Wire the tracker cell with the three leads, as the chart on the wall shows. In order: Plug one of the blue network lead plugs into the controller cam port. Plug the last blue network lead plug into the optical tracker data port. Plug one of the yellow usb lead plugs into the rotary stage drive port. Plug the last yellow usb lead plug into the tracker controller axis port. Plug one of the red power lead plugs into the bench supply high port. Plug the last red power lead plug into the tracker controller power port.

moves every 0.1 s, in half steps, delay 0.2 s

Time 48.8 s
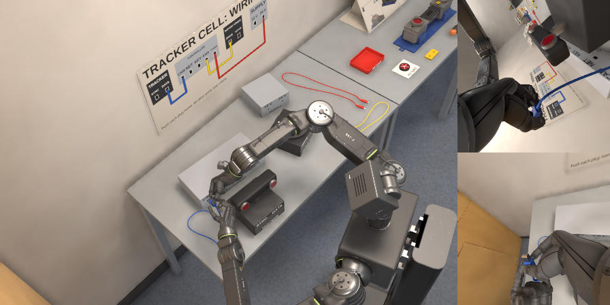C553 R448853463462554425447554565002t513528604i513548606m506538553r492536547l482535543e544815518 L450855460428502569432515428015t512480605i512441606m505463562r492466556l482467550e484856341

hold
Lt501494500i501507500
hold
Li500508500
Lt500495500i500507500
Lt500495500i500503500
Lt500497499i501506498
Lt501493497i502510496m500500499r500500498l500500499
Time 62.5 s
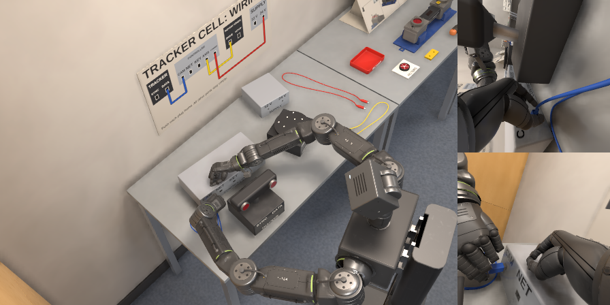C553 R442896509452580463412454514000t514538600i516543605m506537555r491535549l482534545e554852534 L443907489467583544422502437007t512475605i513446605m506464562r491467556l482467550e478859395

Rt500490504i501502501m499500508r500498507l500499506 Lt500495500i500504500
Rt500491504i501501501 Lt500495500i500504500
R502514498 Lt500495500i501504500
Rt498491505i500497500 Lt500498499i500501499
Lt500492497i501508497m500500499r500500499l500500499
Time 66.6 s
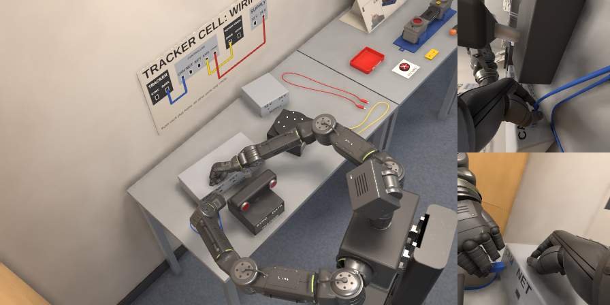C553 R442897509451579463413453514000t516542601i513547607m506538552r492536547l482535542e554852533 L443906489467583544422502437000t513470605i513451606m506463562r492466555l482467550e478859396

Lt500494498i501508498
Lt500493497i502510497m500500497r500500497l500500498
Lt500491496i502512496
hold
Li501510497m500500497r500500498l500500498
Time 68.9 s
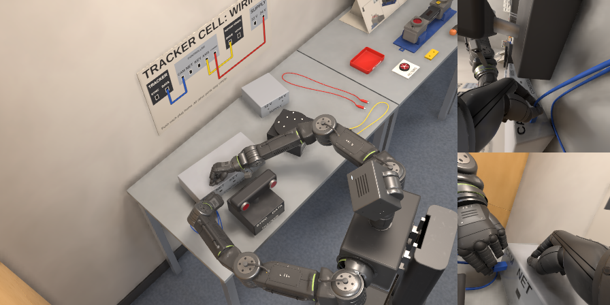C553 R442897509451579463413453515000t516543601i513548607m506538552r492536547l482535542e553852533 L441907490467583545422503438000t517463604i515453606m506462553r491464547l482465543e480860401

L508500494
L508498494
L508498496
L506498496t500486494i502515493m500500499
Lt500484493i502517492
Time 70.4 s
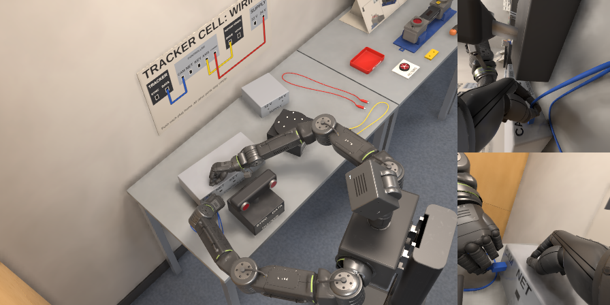C553 R442897509451579463413453514000t516541602i513546606m506538552r492536547l482535542e554853534 L442908489467583544422503437000t510462603i516461603m506462552r491464547l482465543e478860396

R504498498
Ri504478490
Rt499508495
Ri504479491
Rt499508494i504480491
Rt498502497i502488495m500499502r500500501l500500501 Lt504491496i500506497m500501502r500500501l500501501
Rt498489501i500503500m500498506r500499505l501499504 Lt503505500i498493501m500502506r500501505l501502504
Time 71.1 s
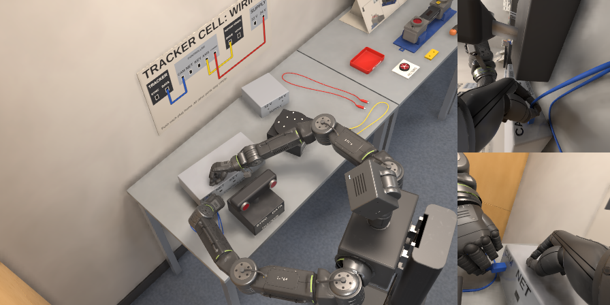C553 R442896509451579463413453514000t516539601i514545606m506538552r492536547l482535542e554852534 L442908489467583545422503437000t510462603i516461603m506462552r491464547l482465543e478860396

Rt497480502i498517502m500499506l501498506 Lt503516501i498483502m500501506l500501504
Rt497479503i498518502m500499507r500498507l500499504 Lt503516501i498482502m500501507r500502506l500501503
Rt497480503i499513500m500500502 Li498484502m500500505r500501504
Rt497481504m500500502l500500501 Li498493500r500501503l500500501
Rt496481504m500500502l501499503 Ll500500501
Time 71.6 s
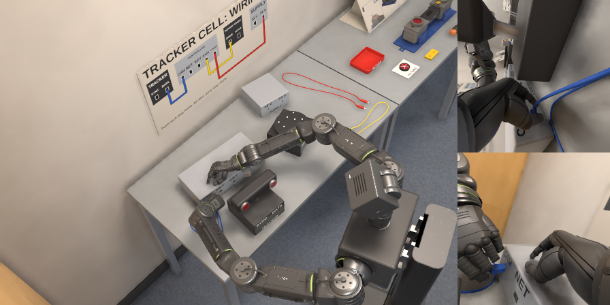C553 R442895509451579463413452515005t516530600i512560607m506536560r492534554l482534548e554852534 L442907490466583545422503437012t513478604i514443605m506464561r492466554l481467547e478860397

Rt495480505 Li499500500r500500501
Rt495479504i500499500l500500501 Ll501500501
Rt495479504 Ll501501502
R504500494502500496500t494479504 Li500501500l500500501
R504486492t494478504i500499500 L502496500l500500501
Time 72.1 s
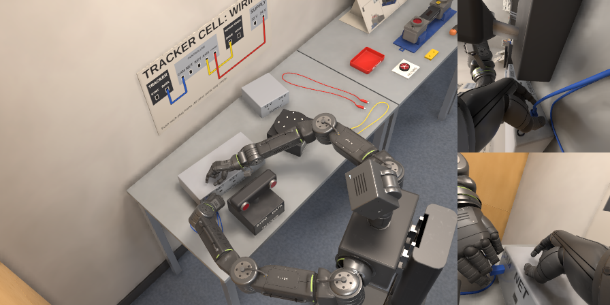C553 R442895509450579463413452515007t515529602i513561606m506536562r492533555l482533550e554852534 L442907489466583545422503437015t513480604i512441606m506464562r492466555l482467549e478860397

R503452490506500498500 L500480502l500500501
R501418488514500503500t495480502 L500458502
R501390480525500511500t496487500 L498426502
R502380470535502516500t502506499 L498400498500496500500
R508386460543502520500t503512499 L499382480502490500500e484436465
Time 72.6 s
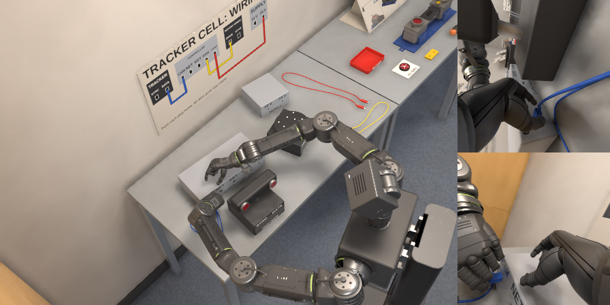C553 R441885508451581468413451511028t509507606i513560606m506536562r492533555l482533550e556850535 L441902490466583545422502437015t513480604i513441605m506464562r492466555l482467550e477857396

R512398451545502524500t504512499 L502378458502482500500e481432435
R519412443547502524500t502507499 L511386431502474498500
R525426435547500524500 L519400409500472496500
R534440424547500522500 L531424392498472496500
R540454416547500522500 L540452380496474496500
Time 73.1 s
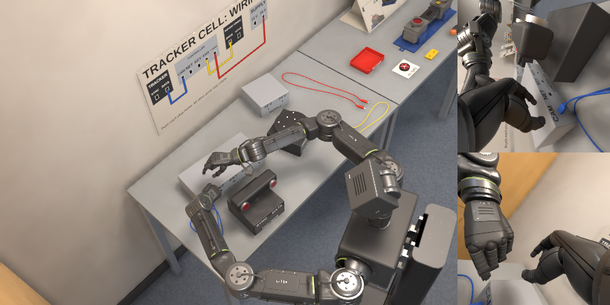C553 R443866499439579493421439495016t513520605i513560606m506536562r492533555l482533550e557850536 L441880482461583541431503428015t513480604i513441605m506464562r492466555l482467550e474844382

R545468408547502522500 L548486375494478494500e515472369
R551478401545502522500 L550516375492482494500e524484375
R557490397545500522500e471510479 L550546379490488493500e524498389
R561500393547500520500e465510472 L546566386488492493500
R564510389547500520500e456512462 L543584394488498491500
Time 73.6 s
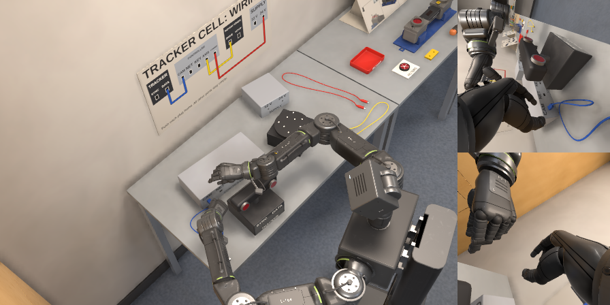C553 R451859484429569516429433476015t513520605i513560606m506536562r492533555l482533550e554852534 L449875460457584532442502419015t513480604i513441605m506464562r492466555l482467550e476838361

R566520385547502520500e448518453 L537596404488500491500
R568530380547502520500e441524441 L526606421488502491500
R568540378547502520500e438542429 L515610441490502493500
R568548376547502520500e452600414 L504600466
R568554376547502520500e478666391 L499584484
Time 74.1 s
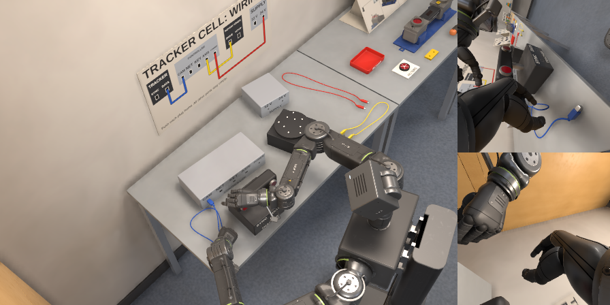C553 R464862460421548538439436453015t513520605i513560606m506536562r492533555l482533550e544856524 L456895439462589524443498418015t513480604i513441605m506464562r492466555l482467550e482844342

R568558378545502518500e506692378 L498554496
R568562382545504518500e525680371 L500528502498500500500
R566568383545504520500e538652372
R564572383545504520500e550630375
R558576383545504520500e562614381
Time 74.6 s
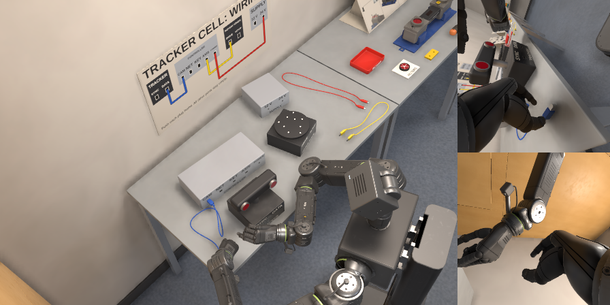C553 R475872438417526549445445437015t513520605i513560606m506536562r492533555l482533550e541882506 L455906437463590523443498418015t513480604i513441605m506464562r492466555l482467550e482848342

R556578387543504520500e570598386
R547570401539502518500e567576402
R538558422533502514500e558556425
R526536451520500509500e538532452
Re521516477
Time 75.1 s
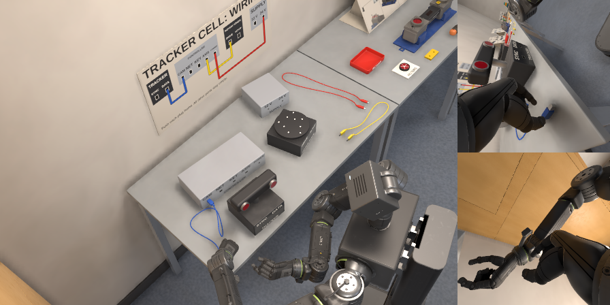C553 R486887415417498556450460423015t513520605i513560606m506536562r492533555l482533550e555907480 L455907437463590523443497418015t513480604i513441605m506464562r492466555l482467550e482848343

hold
R504502498
hold
hold
hold
hold
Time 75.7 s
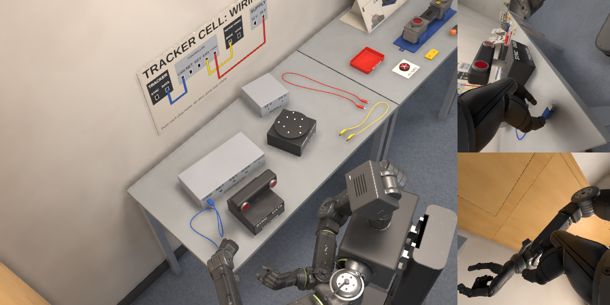C553 R488889411417494555451463421015t513520605i513560606m506536562r492533555l482533550e558909477 L455907437463590523443497418015t513480604i513441605m506464562r492466555l482467550e482848343

L504498502
hold
hold
L504498502
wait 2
L500510502498502500500
L498524504
L498534504496502500500
L496538506
L496534504
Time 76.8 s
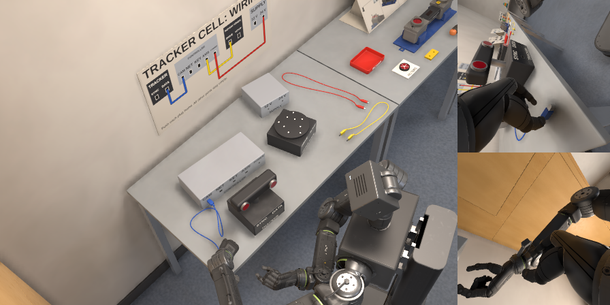C553 R488889411417494555451463421015t513520605i513560606m506536562r492533555l482533550e558909477 L455909438463590522443497418015t513480604i513441605m506464562r492466555l482467550e481849344

L498526504498500500500
L500516502
L502508502
hold
hold
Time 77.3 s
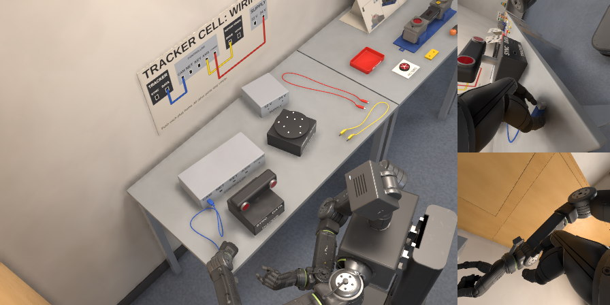C553 R488889411417494555451463421015t513520605i513560606m506536562r492533555l482533550e558909477 L454915438464591521442496418015t513480604i513441605m506464562r492466555l482467550e481851346

Lt500498500i500503500
L502502500t500496500i500505500
Lt500496500
Lt500496500i501506500
Lt500496500i501507500
Li501507499
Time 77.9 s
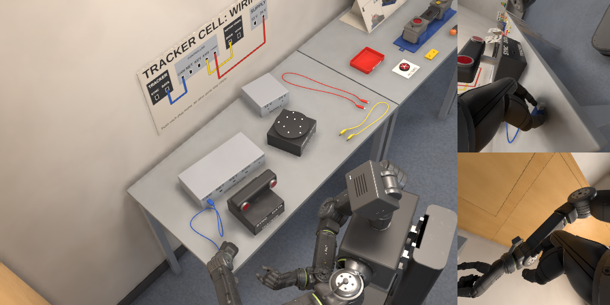C553 R488889412417494555451463421015t513520605i513560606m506536562r492533555l482533550e558909477 L454915439463591521442496418010t513476604i512444606m506464562r492466555l482467550e481851346

Lt500496500i501508499
Lt500496500i501508499
Lt500496500i501506500
Lt500498499i501504498
Lt500493498i501508497m500500499r500500498l500500499
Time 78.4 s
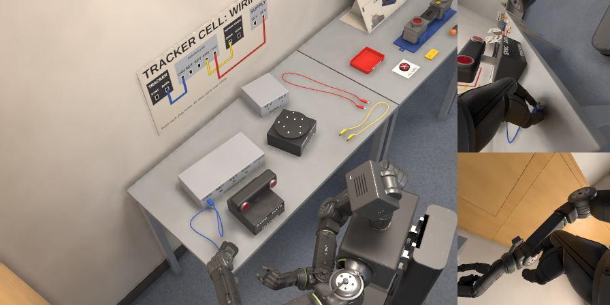C553 R488889411417494555451463421015t513520605i513560606m506536562r492533555l482533550e558909477 L454915438464591521442496418003t513472605i513450606m506464562r492466555l482467550e481851346

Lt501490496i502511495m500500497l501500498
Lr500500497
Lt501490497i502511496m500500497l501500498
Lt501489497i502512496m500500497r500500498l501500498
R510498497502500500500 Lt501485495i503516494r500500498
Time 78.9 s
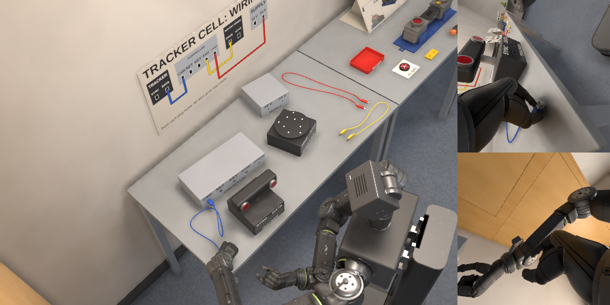C553 R488889412417494555451463421015t513520605i513560606m506536562r492533555l482533550e558909477 L454915438464591521442496418001t513471604i513451605m506464559r492466553l483467548e481851346

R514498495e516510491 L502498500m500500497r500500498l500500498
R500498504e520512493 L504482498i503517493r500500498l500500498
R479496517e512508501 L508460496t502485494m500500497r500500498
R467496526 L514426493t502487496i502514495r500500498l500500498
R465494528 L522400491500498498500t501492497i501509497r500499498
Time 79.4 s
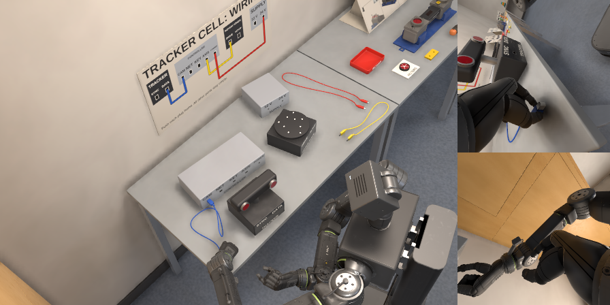C553 R488889412417494555451464421015t513520605i513560606m506536562r492533555l482533550e560910476 L454913438463591521442496418001t513471604i513452605m506463555r492467550l482467545e481850345

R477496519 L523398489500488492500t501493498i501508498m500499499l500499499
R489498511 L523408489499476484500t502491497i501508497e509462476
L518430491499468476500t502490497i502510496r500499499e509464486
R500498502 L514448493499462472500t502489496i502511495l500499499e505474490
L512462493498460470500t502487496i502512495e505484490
